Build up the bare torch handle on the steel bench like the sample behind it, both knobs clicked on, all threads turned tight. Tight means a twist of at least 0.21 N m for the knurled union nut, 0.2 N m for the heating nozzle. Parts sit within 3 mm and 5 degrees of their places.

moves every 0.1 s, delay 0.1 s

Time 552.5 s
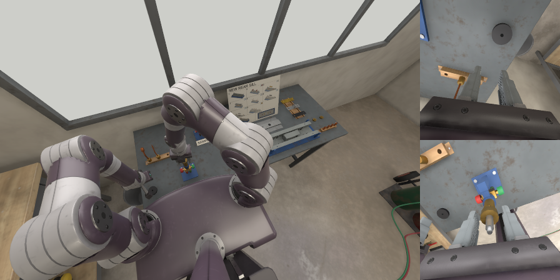C560 R467679324500600500599500515044e490558308 L413701306486595526412500452034e425577284

R501499499500500500460
R502499499500500500490
R502499499500501500490
R502499499500518500490
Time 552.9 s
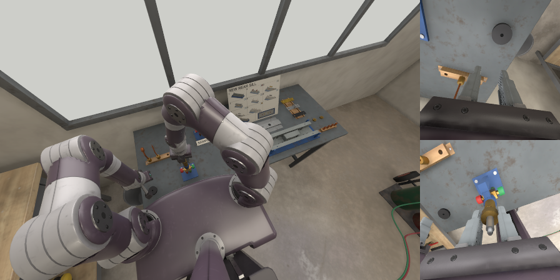C560 R467680324499600500599501515031e490558308 L413701306486595526412500452034e425577283

R502499499500538500500
R502499499500548499500
R501499499500551499500
R501499499500551499500
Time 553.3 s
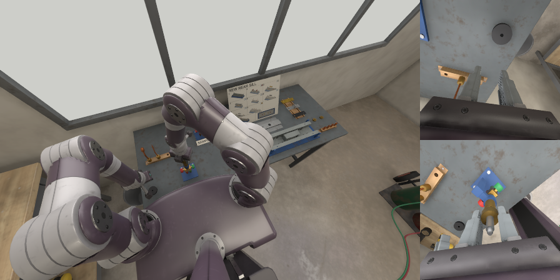C560 R467680324499600500591501458031e490558308 L413701306486595526412500452034e425577283

R501499499500551499500
R501499499500551500500
R501499499500551500500
R501499499500552500500
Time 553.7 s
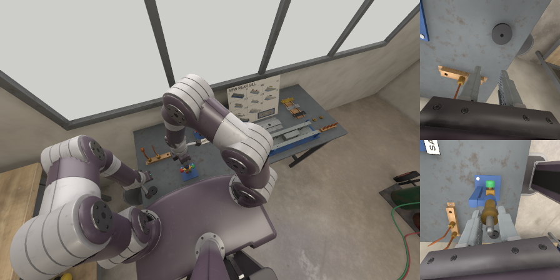C560 R467680324500600500526500404031e490558308 L413701306486595526412500452034e425577284

R501499499500551500500
R501499499500551500500
R501499499500551500500
R501499499500551500500
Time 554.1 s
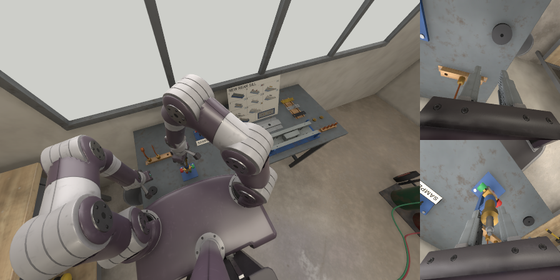C560 R467680324500600500451500413031e490558308 L413701306486595526412500452034e425577284

R501499499500552500500
R501499499500551500500
R501499500500550500500
R501499500500551500500
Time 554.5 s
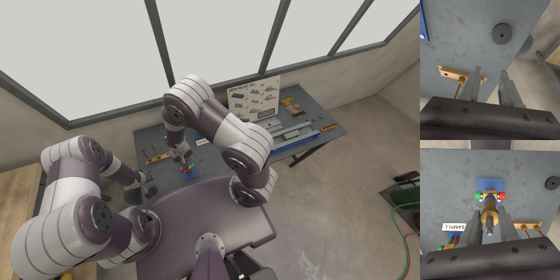C560 R467680323500600500407500464031e490558308 L413701306486595526412500452034e425577284

R501499500500551500500
R502499500500551500500
R502499500500550500500
R502499500500543500500
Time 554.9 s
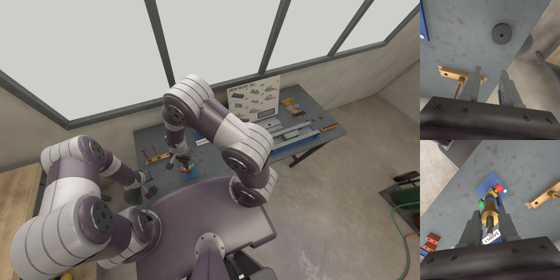C560 R467680324500600500412500548031e490558308 L413701306486595526412500452034e425577284

R502499500500535500500
R502499500500526500500
R502499499500519500500
R502499499500513500500
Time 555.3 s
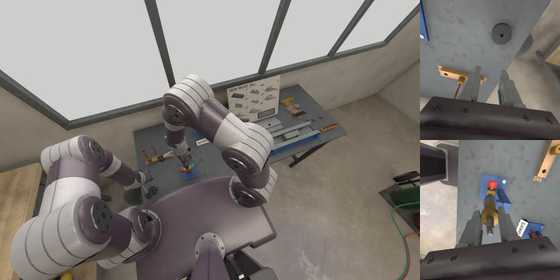C560 R467680324500600500438500579031e490558308 L413701306486595526412500452034e425577284

R502499499500511500500
R502499499500510500500
R502499499500509500500
R502499499500507500500
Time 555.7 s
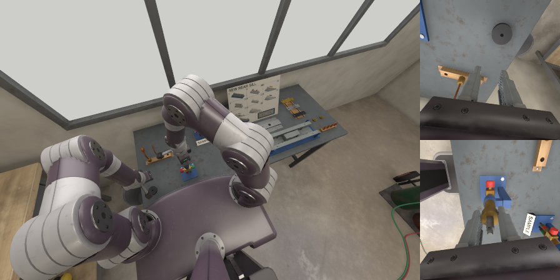C560 R467680323500600500451500587031e490558308 L413701306486595526412500452034e425577284

R502499499500505500500
R502499499500504500500
R502499499500503500500
R501499499500503500500
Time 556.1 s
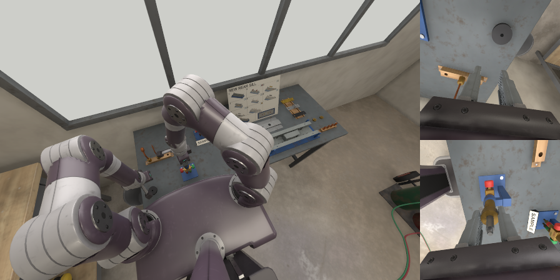C560 R467680323499600500456500590031e490558308 L413701306486595526412500452034e425577283

R501499499500504500500
R501499499500504500500
R502499499500504500500
R502499499500504500500
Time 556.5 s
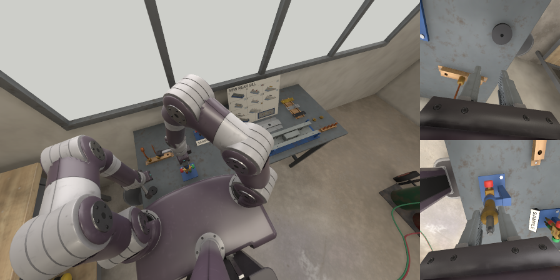C560 R467680323499600500459500591031e490558308 L413701306486595526412500452034e425577284

R502499499500504500500
R501499499500504500500
R501499499500504500500
R501499499500505500500
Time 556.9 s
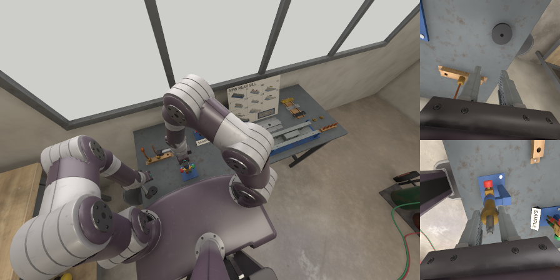C560 R467680323500600500463500593031e490558308 L413701306486595526412500452034e425577283

R501499499500507500500
R502499499500509500500
R502499499500509500500
R502499499500509500500
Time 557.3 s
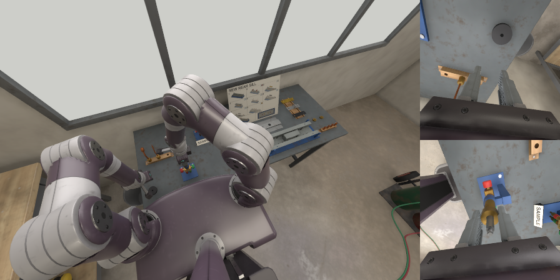C560 R467680323500600500473500596031e490558308 L413701306486595526412500452034e425577283

R501499499500509500500
R501499499500509500500
R501499499500508500500
R501499499500507500500
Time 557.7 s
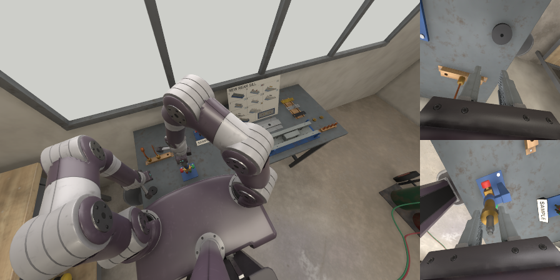C560 R467680323500600500484500599031e490558308 L413701306486595526412500452034e425577284

R501499499500505500500
R501499499500504500500
R502499499500504500500
R502499499500504500500
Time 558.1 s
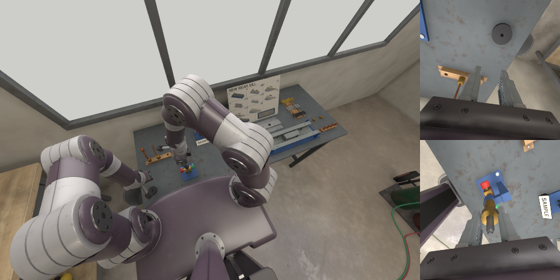C560 R467680323500600500489500599031e490558308 L413701306486595526412500452034e425577283

R502499499500504500500
R501499499500505500500
R501499499500507500500
R501499499500509500500
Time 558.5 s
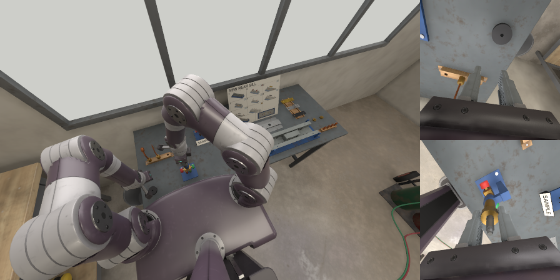C560 R467680323500600500494500600031e490558308 L413701306486595526412500452034e425577283

R501499499500509500500
R501499499500507500500
R501499499500505500500
R502499499500504500500
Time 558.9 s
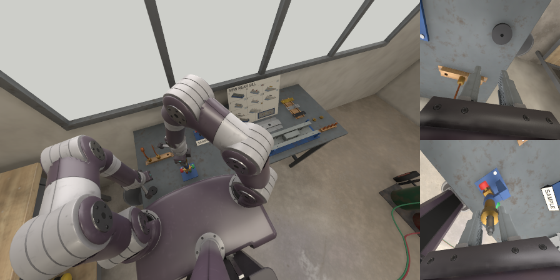C560 R467680323500600500505500600031e490558308 L413701306486595526412500452034e425577283

R502499499500504500500
R501499499500504500500
R501499499500504500500
R501499499500505500500
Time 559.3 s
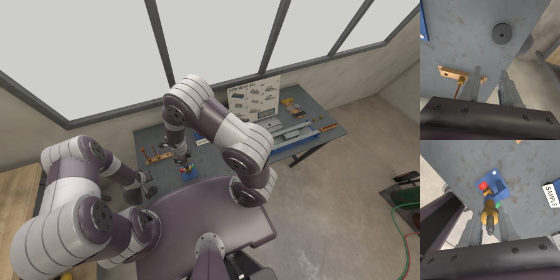C560 R467680323500600500509500600031e490558308 L413701306486595526412500452034e425577283

R501499499500507500500
R501499499500508500500
R501499499500509500500
R501499499500509500500
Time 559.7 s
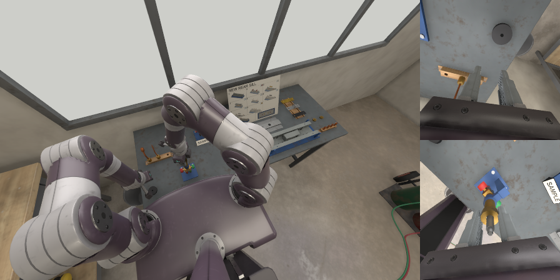C560 R467680323500600500517500598031e490558308 L413701306486595526412500452034e425577283

R501499499500508500500
R501499499500508500500
R501499499500508500500
R501499499500505501500
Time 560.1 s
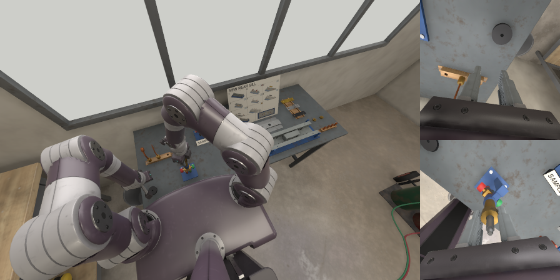C560 R467680323500600500529500596031e490558308 L413701306486595526412500452034e425577283

hold
R501499499500499500500
hold
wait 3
R501499499500499500521
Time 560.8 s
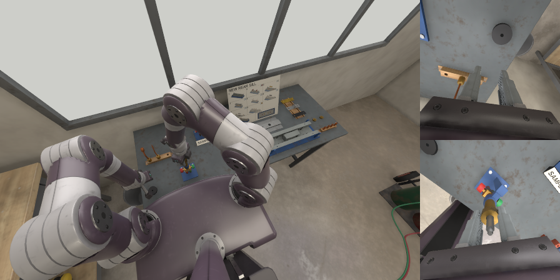C560 R467680323500600500531500595031e490558308 L413701306486595526412500452034e425577284

hold
hold
R501499499500500500500
hold
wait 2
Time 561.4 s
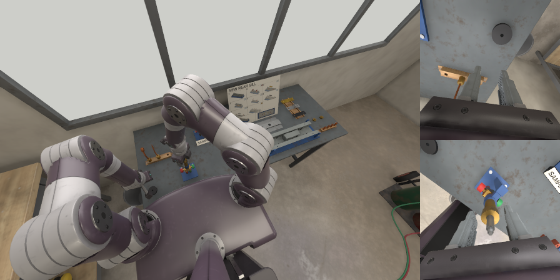C560 R467680323500600500530500595052e490558308 L413701306486595526412500452034e425577284

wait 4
R501486500 L502511489499498500540
R501472500 L502525480498497499540e489523508
R504465500501496500500 L502535477498496499537e483534513
R509465502501490501500 L501539479498495499500e481541515
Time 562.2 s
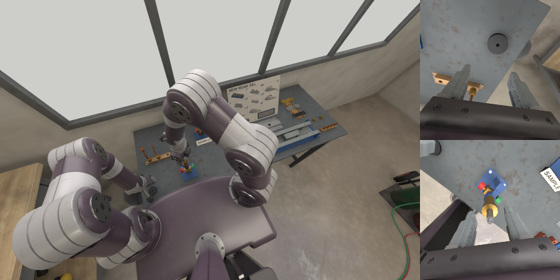C560 R467670324500600501528499596052e496551305 L413711300486596523414500449075e421586287

R521470509502475502500 L500535487
R533478514504460503500 L499527496
R540490516507452502500 L500514499500499500500
R543503517509450500500 L501503500
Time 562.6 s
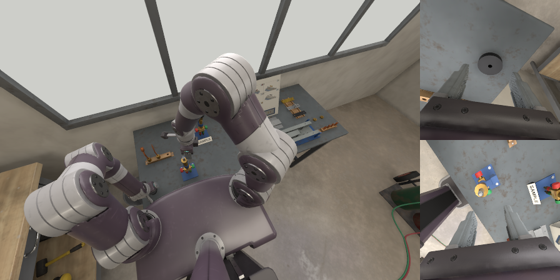C560 R479660329494600506476493597052e510543301 L412723296487597522416501446076e416598290

R544514518510450498500
R543520518511451497500
R543523519512451494500
R543523518512455493500
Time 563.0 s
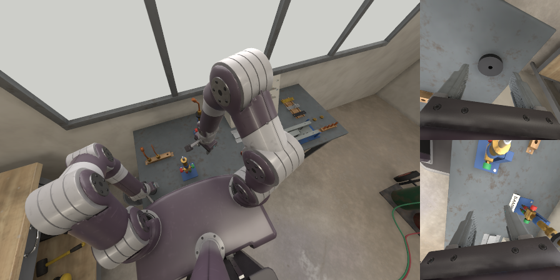C560 R500670338490598517412484545052e516546307 L412723296486597522416501446076e417598290

R532515512509469494500 L501499499
R519506507505482495500
R511503505503489496500
R509504505503491497500
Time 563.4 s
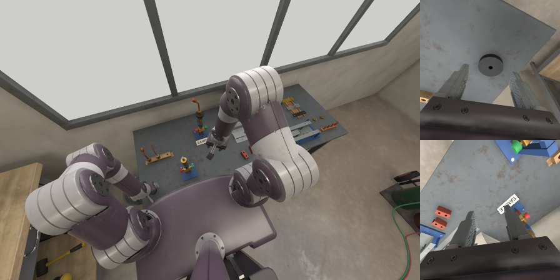C560 R507673341491597521403487519052e522552307 L412722297486597522416500446076e416598290

R509504504503491497500
R510504503503491497500
R510504503503491497500
R510504503503491497500
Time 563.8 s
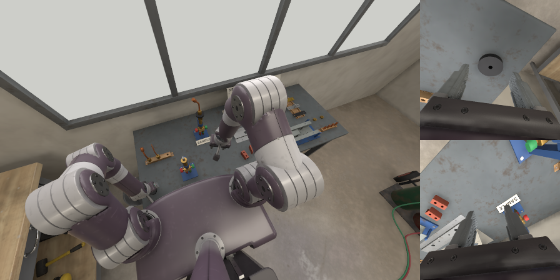C560 R512676343492597525400491503052e525555304 L412722297486597522416500446076e416598290

R509504503503491498500
R511506505503488496500e503504506
R517508507505483493500e502504515
R518509507505483493500e502505516
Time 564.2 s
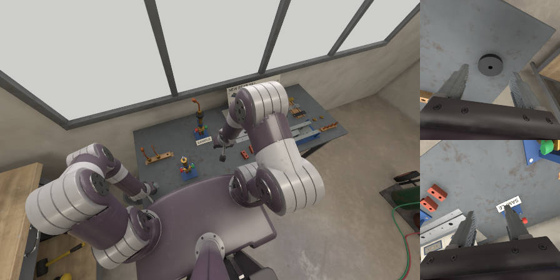C560 R516679345492596527401496486052e527558306 L412723297486597522416500446076e416599290

Re502504508
hold
hold
R501499499
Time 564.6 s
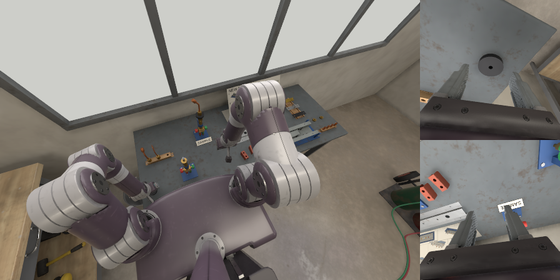C560 R519681346493595529402500479052e527560308 L412724296486597522416500446076e416600290

hold
hold
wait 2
L501499500
hold
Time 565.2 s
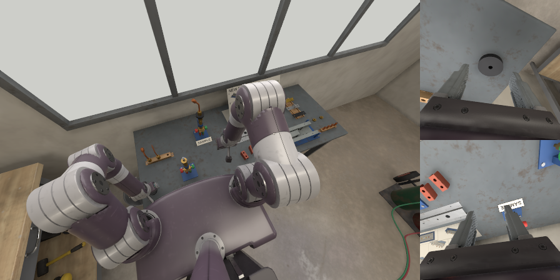C560 R519681346493595529402500479052e527560308 L412724297486597522416500446076e416599290

L500499500
hold
hold
L499507500
L498514501
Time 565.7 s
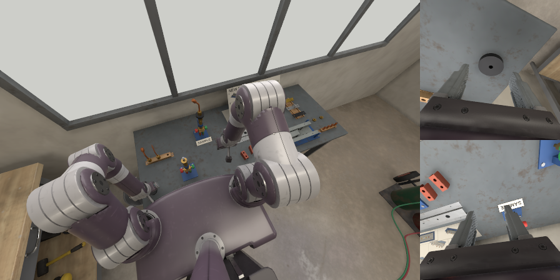C560 R519681346493595529402500479052e527560308 L412725297486597522416500446076e416601291

L498515502
L499513502500500501500
L500507500
hold
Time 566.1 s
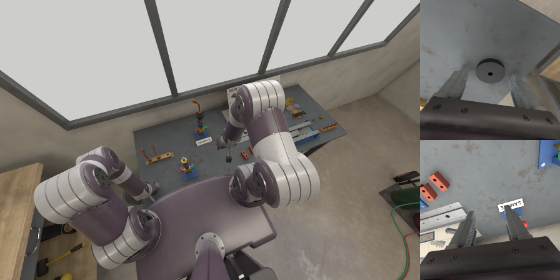C560 R519681346493595529402500479052e527560308 L411731298486597522416500446076e416606291

hold
hold
L500500499500500500460
L500500500500500500460
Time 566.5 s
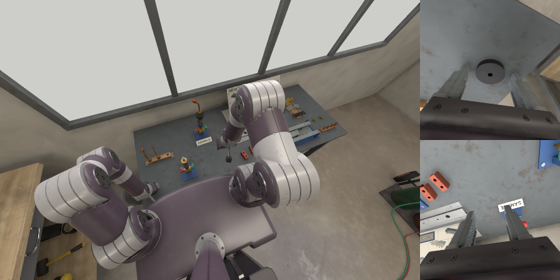C560 R519681346493595529402500479052e527560308 L411731298486597522416500446058e416606291

L500499500500500500460
L500499499500500500490
L501499499500500500490
L501499499500500500490
hold
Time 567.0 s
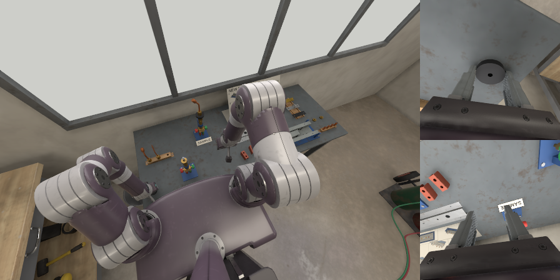C560 R519681346493595529402500479052e527560308 L411731298486597522416500446050e416606291

hold
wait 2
L502485501500501500500
L506470503500503500500
L515460507500507500500
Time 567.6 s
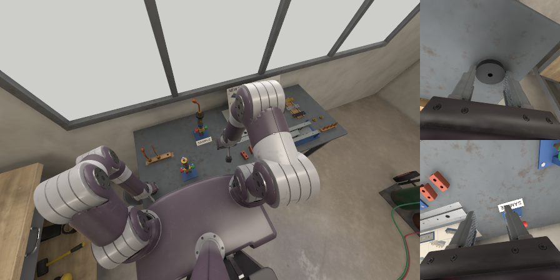C560 R519681346493595529402500479052e528560308 L412726298486597522415500447050e418600291

L523453511500512500500
L528451514500515500500
L529453514500516499500
L530452515500516499500
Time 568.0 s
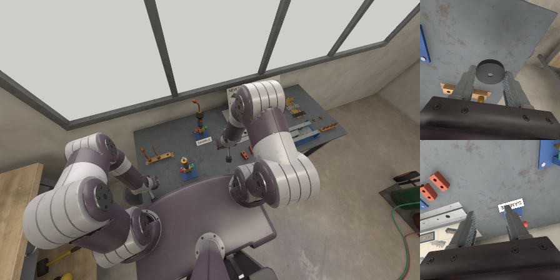C560 R519681346493595529402500479052e527560308 L424703304490597524406499466050e429579290

L529452515500516499500
L529452515500515499500
L530451515500515499500
L530452515500514499500
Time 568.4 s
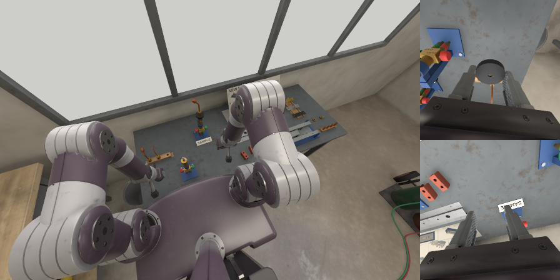C560 R519681346493595529402500479052e527560308 L435685310495597526401499485050e441559281

L531452516500514500500
L533453517500514500500
L537458517500514500500
L544470520500516499500
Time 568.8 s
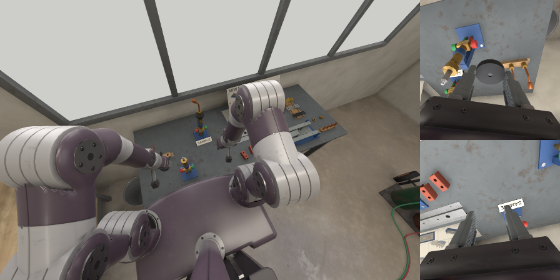C560 R519681346493595529402500479052e527560309 L448664317501596526400499506050e447546269

L546483522500516499500
L537499517500512499500
L525511511500508499500
L513517506
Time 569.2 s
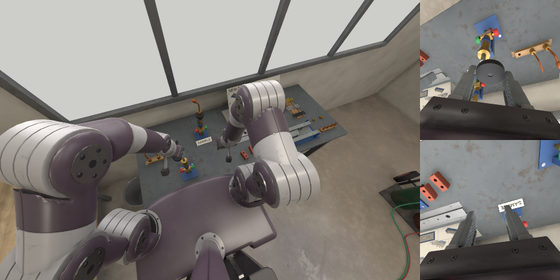C560 R519681346493595529402500479052e527560308 L465660324506597525403499525050e452547274

L504518501
L501511499
hold
hold
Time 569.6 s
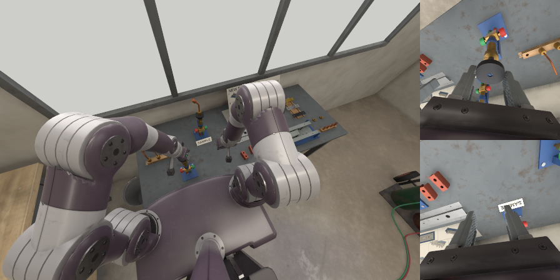C560 R519681346493595529402500479052e527560308 L467666326507597525404500527050e454550278

hold
L499500498
L499501497
L500502497
L500502497
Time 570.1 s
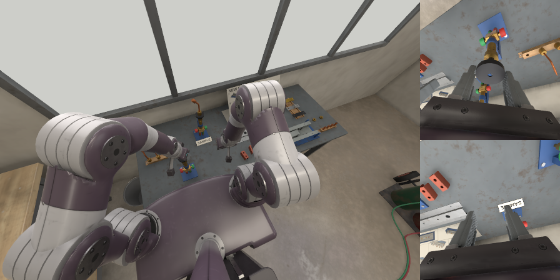C560 R519681346493595529402500479052e527560308 L467666325507597525404500527050e454550278

hold
L499501499
L500501500
L500501501
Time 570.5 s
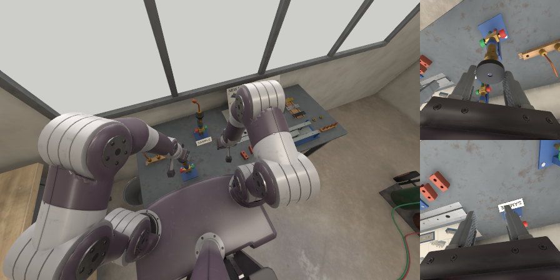C560 R519681346493595529402500479052e527560308 L467667325507597525404500527050e454551278

L500501500
L500502499501500500500
L500503499
L499504498
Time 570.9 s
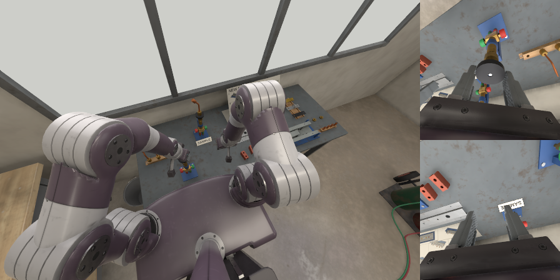C560 R519681346493595529402500479052e527560308 L467668325507596526404500527050e455552279

L499504499
L500504499
L500502499
L500499499
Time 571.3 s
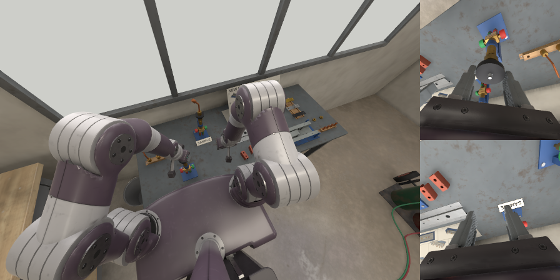C560 R519681346493595529402500479052e527560308 L467670325507596526404500527050e455553280

hold
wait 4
L499499499500500500516
hold
L500500499
